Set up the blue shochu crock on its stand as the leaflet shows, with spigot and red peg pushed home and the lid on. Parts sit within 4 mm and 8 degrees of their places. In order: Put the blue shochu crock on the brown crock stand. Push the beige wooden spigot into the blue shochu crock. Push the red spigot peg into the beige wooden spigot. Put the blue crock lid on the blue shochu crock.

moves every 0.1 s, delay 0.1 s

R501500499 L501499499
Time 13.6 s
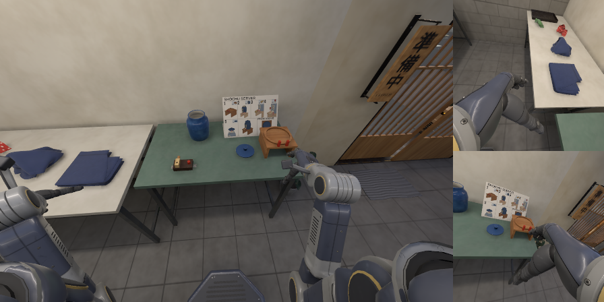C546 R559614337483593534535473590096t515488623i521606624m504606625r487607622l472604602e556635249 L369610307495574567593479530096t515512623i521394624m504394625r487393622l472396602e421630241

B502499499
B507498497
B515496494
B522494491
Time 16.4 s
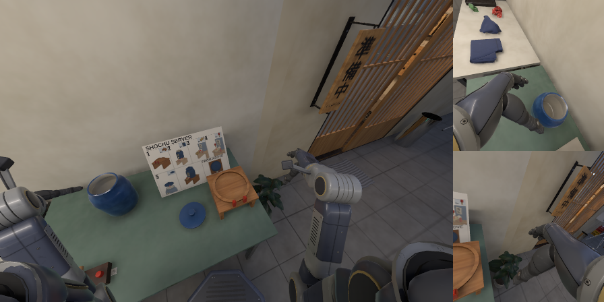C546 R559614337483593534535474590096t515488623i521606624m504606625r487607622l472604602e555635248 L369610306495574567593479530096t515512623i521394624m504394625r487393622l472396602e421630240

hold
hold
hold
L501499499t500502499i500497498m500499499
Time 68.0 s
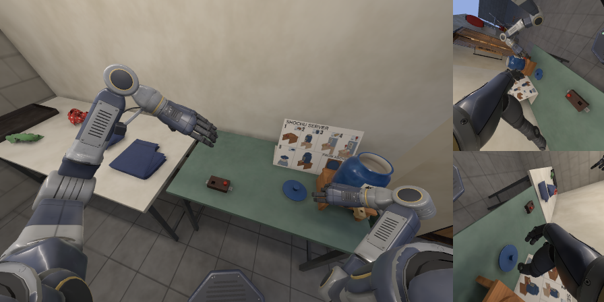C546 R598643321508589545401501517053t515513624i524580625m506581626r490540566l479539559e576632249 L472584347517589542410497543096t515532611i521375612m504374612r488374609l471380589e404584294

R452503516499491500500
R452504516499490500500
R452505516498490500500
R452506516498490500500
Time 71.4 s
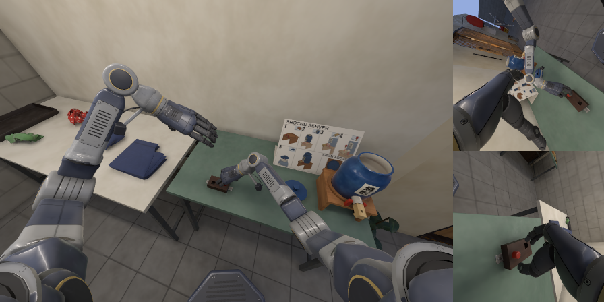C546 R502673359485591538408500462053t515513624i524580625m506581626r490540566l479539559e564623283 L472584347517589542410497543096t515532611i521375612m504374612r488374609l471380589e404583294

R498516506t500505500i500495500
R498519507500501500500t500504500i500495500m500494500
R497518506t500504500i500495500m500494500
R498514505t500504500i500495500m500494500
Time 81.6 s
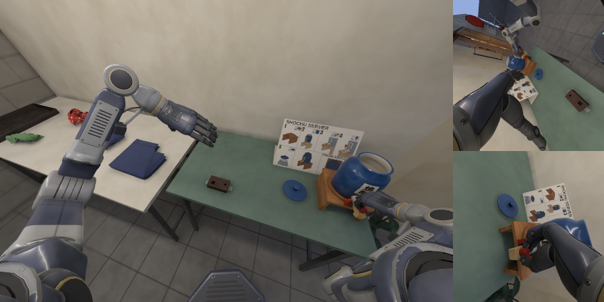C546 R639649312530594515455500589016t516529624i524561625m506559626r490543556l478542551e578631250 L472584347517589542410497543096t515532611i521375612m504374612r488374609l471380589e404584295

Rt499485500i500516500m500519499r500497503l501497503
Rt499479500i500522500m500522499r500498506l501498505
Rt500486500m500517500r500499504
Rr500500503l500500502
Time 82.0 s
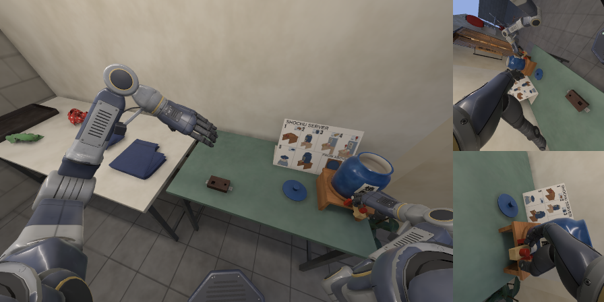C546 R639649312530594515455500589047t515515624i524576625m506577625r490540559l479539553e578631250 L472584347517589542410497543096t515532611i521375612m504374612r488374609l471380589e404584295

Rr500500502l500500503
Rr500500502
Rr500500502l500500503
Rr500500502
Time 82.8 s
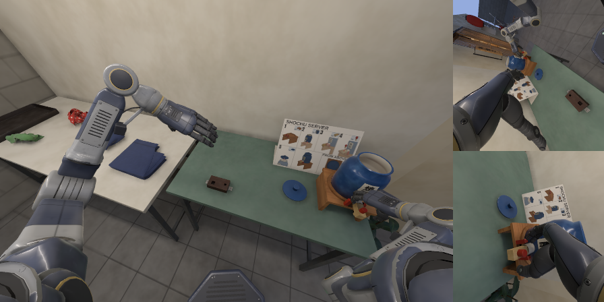C546 R638646311530594515455500589063t515508624i524586625m506586626r490540566l479539559e578631250 L472584347517589542410497543096t515532611i521375612m504374612r488374609l471380589e404584295

R482483502500498500500
R473493511501497500500
R466505518501495499500
R463513523502492499500
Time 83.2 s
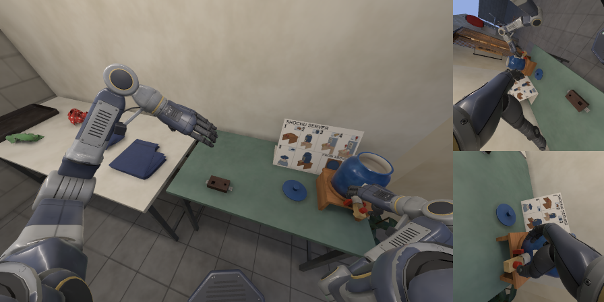C546 R628641315530594517452499588063t515508624i524586625m506586626r490540566l479539560e576631250 L472584347517589542410497543096t515532611i521375612m504374612r488374609l471380589e404584295

R463518525502490498500
R464520526503489498500
R465521527503487497500
R466521527503487497500
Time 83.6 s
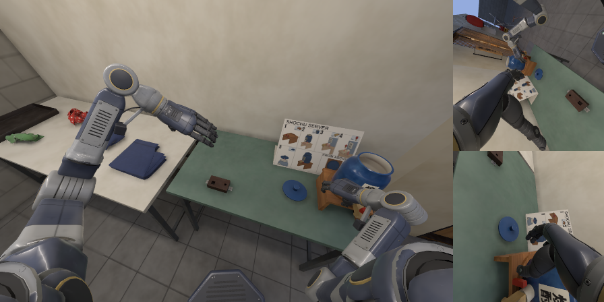C546 R612649327529592525439498579063t515508624i524586625m506586626r490540566l479539560e568634249 L472584347517589542410497543096t515532611i521375612m504374612r488374609l471380589e404583294

R467522527503488497500
R468523528503489496500
R471524529503491497500
R475525530502493498500
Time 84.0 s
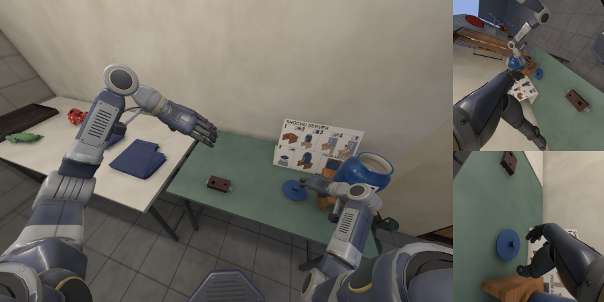C546 R598659340529590533426500567063t515508624i524586625m506586626r490540566l479539560e564634248 L472584347517589542410497543096t515532611i521375612m504374612r488374609l471380589e404583295

R483526527502494498500
R494527520e510498506
R502525514501498499500
R506519508
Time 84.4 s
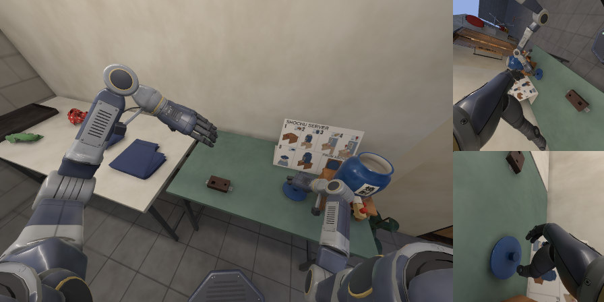C546 R592671351529589536421500561063t515508624i524586625m506586626r490540566l479539560e566634250 L472584347517589542410497543096t515532611i521375612m504374612r488374609l471380589e404583294

R505511504501500500500
R502504501
hold
hold
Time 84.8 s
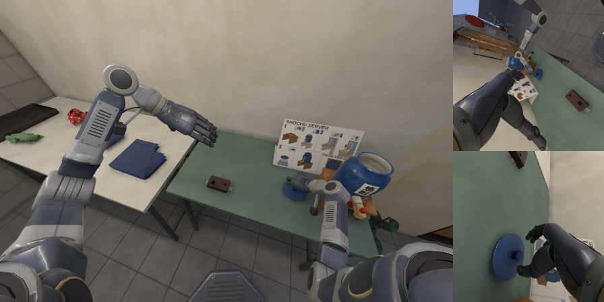C546 R594675353529588537421500561063t515508624i524586625m506586626r490540566l479539560e568633252 L472584347517589542410497543096t515532611i521375612m504374612r488374609l471380589e404583294

hold
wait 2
R503508502t500505500i500495500m500496500
R507516506i500494500m500495500
R508519508t500505500m500495500
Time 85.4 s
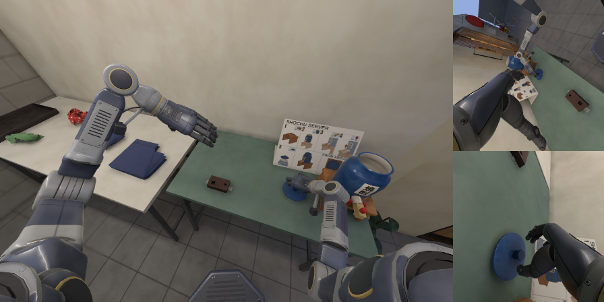C546 R595678354529588537421500561059t515510624i524583625m506584626r490540566l479539560e569633253 L472584347517589542410497543096t515532611i521375612m504374612r488374609l471380589e404583295

R506518507t500505500i500495500m500495500
R504514505t500504500i500495500m500495500
R503509503t500504500i500495500m500494500
Rt500504500i500496500m500494500
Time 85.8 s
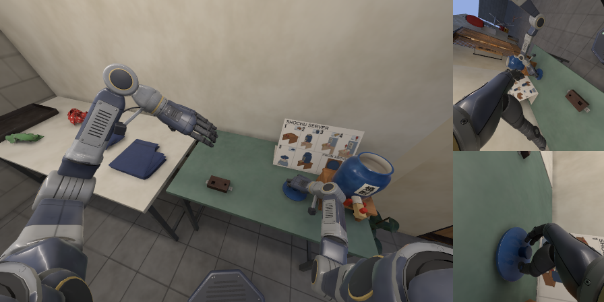C546 R597685357529588537421500561047t515515624i524577625m506578626r490540566l479539560e572632256 L472584347517589542410497543096t515532611i521375612m504374612r488374609l471380589e404583294

R500500499t500504500i500496500m500494500
Rt500504500i500496500m500494500
Rt500504500i500496500m500494500
Rt500504500i500496500m500494500
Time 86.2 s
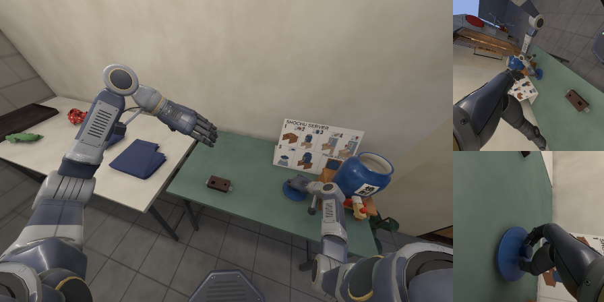C546 R598686357529588537421500561037t515520624i524572625m506570626r490540566l479539560e572632257 L472584347517589542410497543096t515532611i521375612m504374612r488374609l471380589e404583294

Rt500504500i500496500m500494500
Rt500504500i500496500m500494500
Rt500504500i500496500m500499499
Rt499504500i500495500m500500499
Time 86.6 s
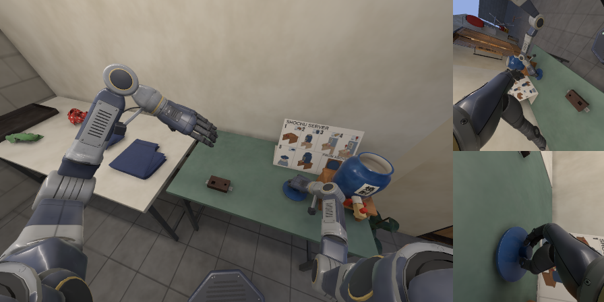C546 R597686357529588537421500561028t516524624i524569625m506565626r490540566l479539560e572632256 L472584347517589542410497543096t515532611i521375612m504374612r488374609l471380589e404583294

Rt499505500i500495500
Rt499500500i500495500
Rt500499500i500494500
Ri500494500
Ri500493500
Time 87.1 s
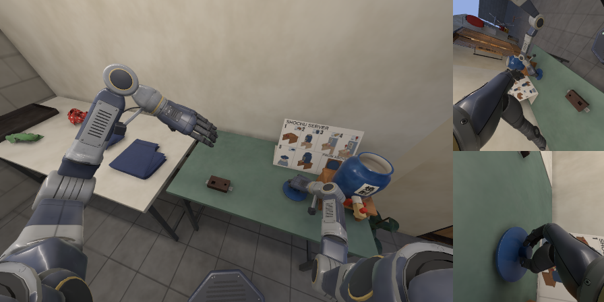C546 R597686357528588537421500561026t515525625i524566626m507566626r490540566l479539560e572632257 L472584347517589542410497543096t515532611i521375612m504374612r488374609l471380589e404583295

Ri500492499
Ri500491499
Rt500504499i500495498
Rt501516496i499491497m500494498r500500499l500500499
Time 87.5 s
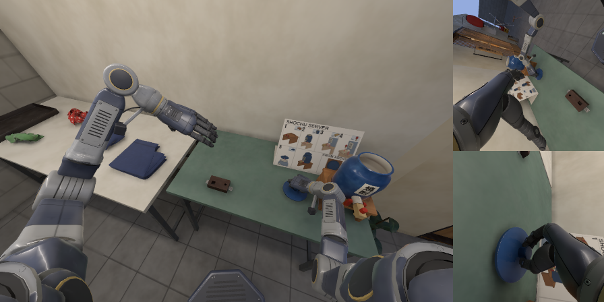C546 R597685358528588538421499561025t516524625i524562627m507566625r490540566l479539560e573632257 L472584347517589542410497543096t515532611i521375612m504374612r488374609l471380589e404583294

Rt502527492i497486495m499489496r500500497l500500497
R501502498t503533488i497482493m499486494
R501500498r500500497
R501492499t502531488i497481493m500486494r500500497l501501498
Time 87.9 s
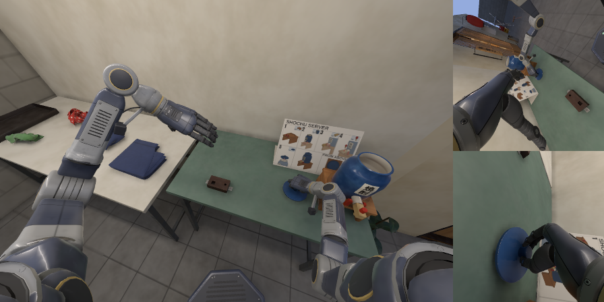C546 R597685357528588538421499561020t517527624i524561626m506564625r490540563l479539557e572632257 L472584347517589542410497543096t515532611i521375612m504374612r488374609l471380589e404583295

R500480499l501501498
R500463500r500500497l501501498
R499451499r500500497l500500498
R500445498
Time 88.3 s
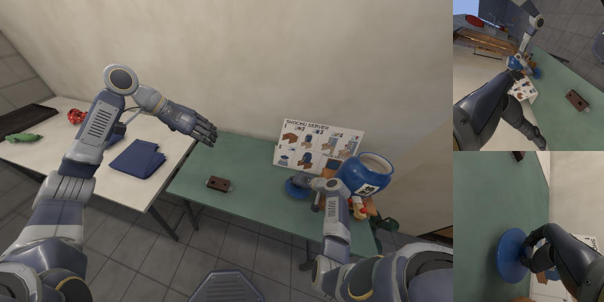C546 R597675357528588537421500561020t516528624i525561626m507565625r490540560l479540555e572632256 L472584347517589542410497543096t515532611i521375612m504374612r488374609l471380589e403583294

R501443498r500501497l500500498
R502443499
R504444498
R505444497m498485493r499501499l500501499
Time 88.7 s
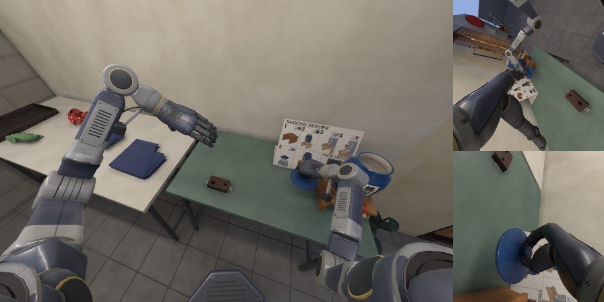C546 R598651357529588537421500561020t516528624i525561626m507565625r490541557l479540552e575630258 L472584347517589542410497543096t515532611i521375612m504374612r488374609l471380589e404583294

R507444497500501500500e523487514
R509444496
R513446494r500502499l500501499
R517448494
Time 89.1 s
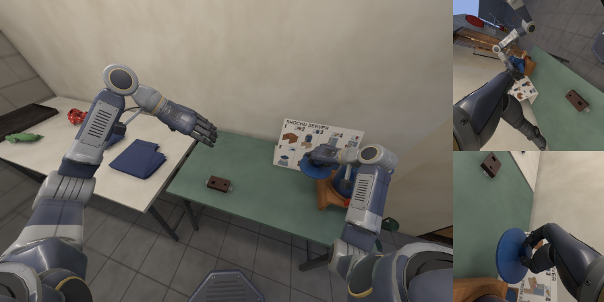C546 R602627355529588537421500562020t516528624i525561626m505564625r490542556l478541552e585625264 L472584347517589542410497543096t515532611i521375612m504374612r488374609l471380589e404583294

R521449493
R527452492
R532457491
R538463490501501501500
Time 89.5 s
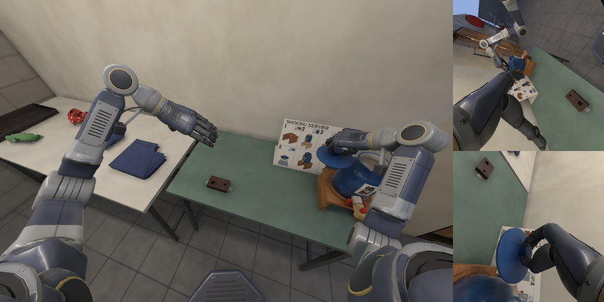C546 R613606353529588537421500562020t516528624i525561626m505564625r490543556l478542551e596614272 L472584347517589542410497543096t515532611i521375612m504374612r488374609l471380589e403583294

R543469490
R547477490500500500500
R549484490
R548494491
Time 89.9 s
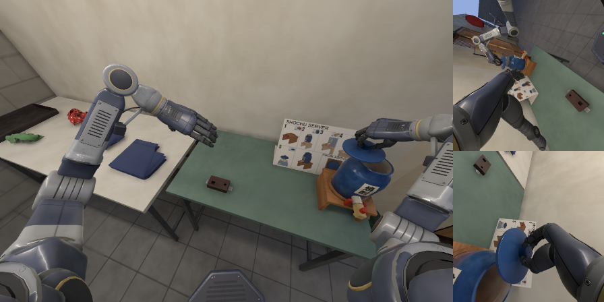C546 R632595349528589537422499562020t516528624i525561626m505564625r490543556l478542551e607602274 L472584347517589542410497543096t515532611i521375612m504374612r488374609l471380589e403583294

R544502492
R532511494
R518518496
R507519498
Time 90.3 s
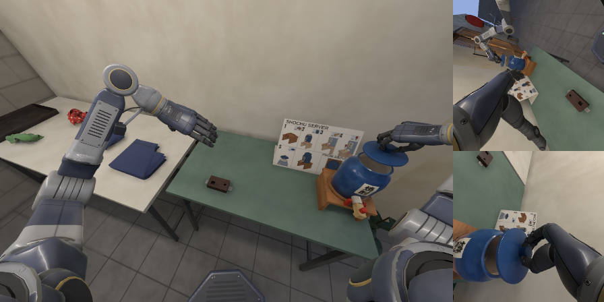C546 R649598347528589537422499562020t515528624i525561626m505564625r490543556l478542551e612594273 L472584347517589542410497543096t515532611i521375612m504374612r488374609l471380589e403583294

R500516498
R498508499
hold
hold
